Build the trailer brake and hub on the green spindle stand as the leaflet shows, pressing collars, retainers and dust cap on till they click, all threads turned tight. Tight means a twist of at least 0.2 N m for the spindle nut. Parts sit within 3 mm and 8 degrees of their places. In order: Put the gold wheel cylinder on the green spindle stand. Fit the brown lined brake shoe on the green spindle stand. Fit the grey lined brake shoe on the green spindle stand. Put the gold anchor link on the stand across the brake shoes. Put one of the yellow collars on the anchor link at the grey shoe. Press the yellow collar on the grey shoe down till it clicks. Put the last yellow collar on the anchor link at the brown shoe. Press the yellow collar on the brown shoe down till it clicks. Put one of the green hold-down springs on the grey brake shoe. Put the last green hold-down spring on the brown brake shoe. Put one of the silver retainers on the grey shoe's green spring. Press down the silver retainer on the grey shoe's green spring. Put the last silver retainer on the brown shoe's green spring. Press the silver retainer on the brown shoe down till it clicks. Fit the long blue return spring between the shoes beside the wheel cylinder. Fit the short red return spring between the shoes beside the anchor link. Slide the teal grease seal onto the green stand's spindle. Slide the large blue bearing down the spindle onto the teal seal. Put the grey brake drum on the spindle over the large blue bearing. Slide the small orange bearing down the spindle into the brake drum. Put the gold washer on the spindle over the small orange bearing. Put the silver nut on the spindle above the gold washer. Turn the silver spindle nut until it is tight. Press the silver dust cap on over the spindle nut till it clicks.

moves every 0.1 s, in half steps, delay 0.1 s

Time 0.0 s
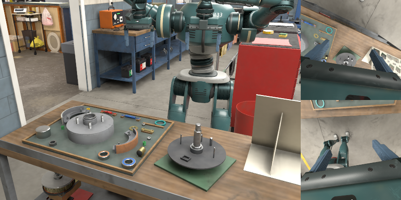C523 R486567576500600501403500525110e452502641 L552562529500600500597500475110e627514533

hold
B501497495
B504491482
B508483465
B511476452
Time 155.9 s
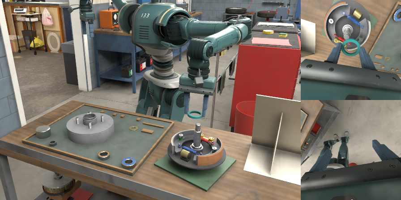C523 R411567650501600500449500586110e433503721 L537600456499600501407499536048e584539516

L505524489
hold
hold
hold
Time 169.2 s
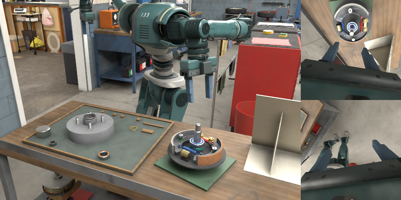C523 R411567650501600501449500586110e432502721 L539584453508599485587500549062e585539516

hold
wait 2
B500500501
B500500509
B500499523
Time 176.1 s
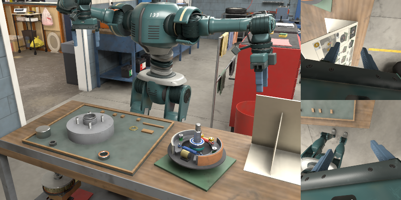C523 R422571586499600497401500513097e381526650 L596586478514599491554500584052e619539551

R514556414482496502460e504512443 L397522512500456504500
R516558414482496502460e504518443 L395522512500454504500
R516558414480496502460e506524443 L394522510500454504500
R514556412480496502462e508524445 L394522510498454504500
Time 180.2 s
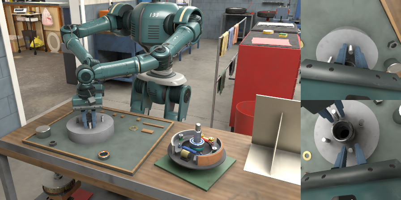C523 R436630515499587450400500502023e397558603 L439631492500600500402500482022e508568521

hold
R500500500500500502477 L500500500500500500478
hold
hold
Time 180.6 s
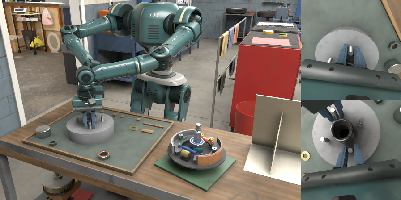C523 R436630515498587450400499501013e397559603 L439631492500600500402500482014e508568521

hold
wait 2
R500486500 L500486500
R500470500 L500470500
R500450500 L500450500
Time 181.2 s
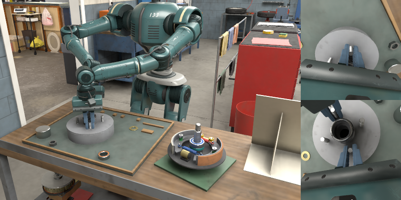C523 R436630515498587450400499502011e397559603 L439631492500600500402500482011e509568521

R504430500496500500500 L500430498498502502500
R515412494496504500500 L509408491498504502500
R530408484496508500500 L520406482498508500500
R541412473496510500500 L529410471498512500500
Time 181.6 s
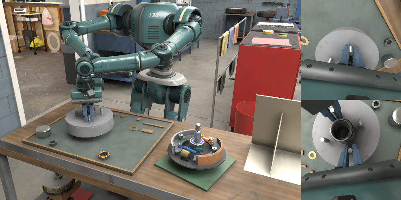C523 R436619515498588452400499503011e397553602 L439621491500600500401500483011e511564518

R549420468496512498500 L535420468500512500500
R549420466496512500500 L534420466500514500500
R549422468496512500500 L535420468500514502500
R549422468496512500500 L535420470498514502500
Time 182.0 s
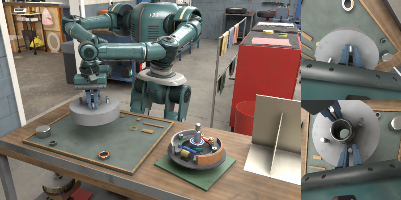C523 R445604507493588453401499513011e404545594 L447605484500600501400500493011e516556514

R545426471496512498500 L531424472498512500500
R538438478496510498500 L524436479500510500500
R526452485494506501500 L517450488500508502500
R515470494496502500500 L510468497
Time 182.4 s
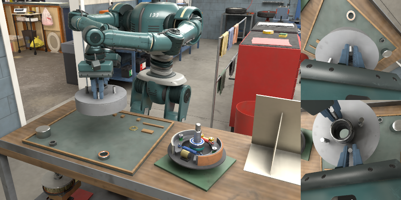C523 R455591501489588453403499522011e414538587 L454592476500600500400500502011e519549511

hold
R500488504
L497488506
hold
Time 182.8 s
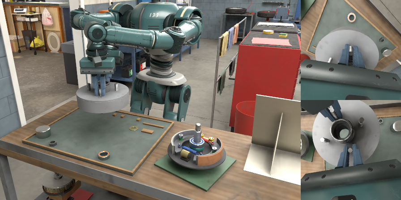C523 R456589499488587453403499524011e417537585 L455590475500600500400500504011e520548511

hold
B499504501
R502488504 B498510502
B497516503
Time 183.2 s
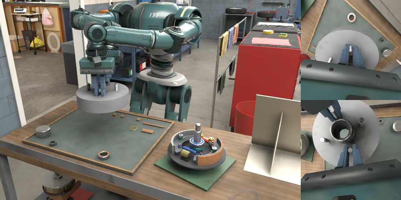C523 R457589499488587453403499524011e417537585 L455590475500600500400500504011e521548511

B496522505
B494527506
B493530506
B493532507
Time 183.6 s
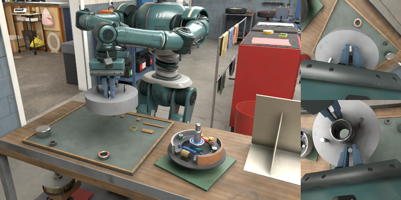C523 R467589494488587453403499522011e426537580 L466590470500600500400500502011e531548507

B493534507
B493534507
B494531507
B495527506
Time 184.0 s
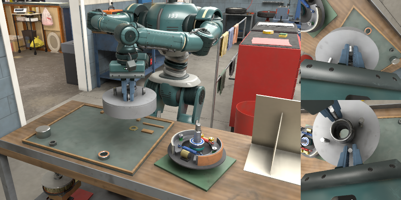C523 R484589487489587453402499520011e441537572 L483590463500600500400500500011e547548501

B495523505
B496518504
B497512503
B499505501
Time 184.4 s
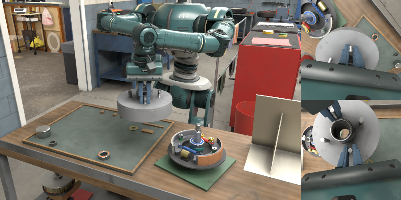C523 R496589482490587453402499519011e452537566 L496590458500600500400500498011e559548497

B500503501
B499507502
B498514503
B497521505
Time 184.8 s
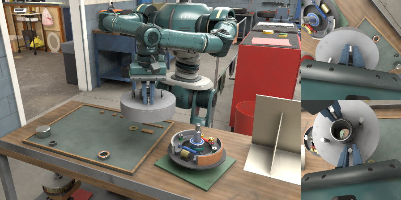C523 R498589481491587452402499518011e454537565 L498590457500600500400500498011e562548496

B496527506
B496530507
B495532507
B495533507
